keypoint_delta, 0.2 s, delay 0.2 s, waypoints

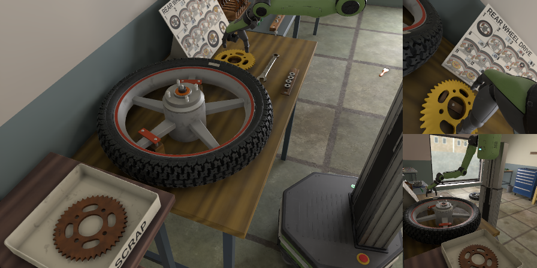R 101 694 1209, 5 99 9, -88 0 47, 57, tips 15 -3 124, 15 96 125, 7 43 75, -10 40 66. Base. Camera 777, -4 70 71, 100 6 0

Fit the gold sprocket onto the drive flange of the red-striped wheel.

R496522498497501509502500499t500500500m500500500r500500500 B500500500
